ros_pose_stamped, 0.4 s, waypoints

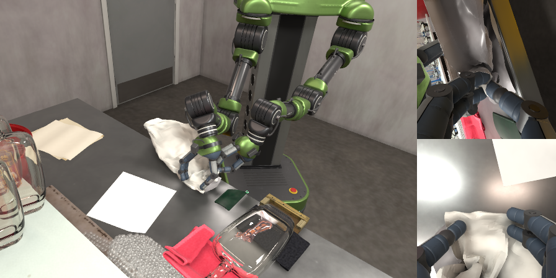R 641 -489 780, 30 -32 -90, -60 -80 9, 48, tips 0 -33 145, 12 32 146, -12 32 147. L 608 -413 799, 28 -82 -50, 2 52 -85, 0, tips 0 3 146, 12 -4 147, -12 -5 147. Camera 1350 -570 1403, -83 13 -55, 11 99 7
right_pose: {position: {x: 0.6414, y: -0.4892, z: 0.7802}, orientation: {x: 0.928, y: -0.299, z: 0.195, w: 0.109}}
right_gripper: {position: 0.0482}
right_thumb: {thumb_x: 0.0000, thumb_y: -0.0332, thumb_z: 0.1454}
right_index: {index_x: 0.0115, index_y: 0.0322, index_z: 0.1464}
right_middle: {middle_x: -0.0115, middle_y: 0.0320, middle_z: 0.1470}
left_pose: {position: {x: 0.6085, y: -0.4131, z: 0.7985}, orientation: {x: -0.060, y: 0.863, z: -0.485, w: 0.127}}
left_gripper: {position: 0.0000}
left_thumb: {thumb_x: 0.0000, thumb_y: 0.0031, thumb_z: 0.1456}
left_index: {index_x: 0.0115, index_y: -0.0043, index_z: 0.1471}
left_middle: {middle_x: -0.0115, middle_y: -0.0054, middle_z: 0.1475}

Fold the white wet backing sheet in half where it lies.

right_pose: {position: {x: 0.6410, y: -0.4893, z: 0.7780}, orientation: {x: 0.929, y: -0.298, z: 0.193, w: 0.109}}
right_gripper: {position: 0.0491}
right_thumb: {thumb_x: 0.0000, thumb_y: -0.0336, thumb_z: 0.1458}
right_index: {index_x: 0.0115, index_y: 0.0323, index_z: 0.1463}
right_middle: {middle_x: -0.0115, middle_y: 0.0320, middle_z: 0.1460}
left_pose: {position: {x: 0.6124, y: -0.4152, z: 0.7811}, orientation: {x: -0.071, y: 0.888, z: -0.440, w: 0.114}}
left_thumb: {thumb_x: 0.0000, thumb_y: -0.0162, thumb_z: 0.1348}
left_index: {index_x: 0.0115, index_y: 0.0118, index_z: 0.1390}
left_middle: {middle_x: -0.0115, middle_y: 0.0115, middle_z: 0.1391}
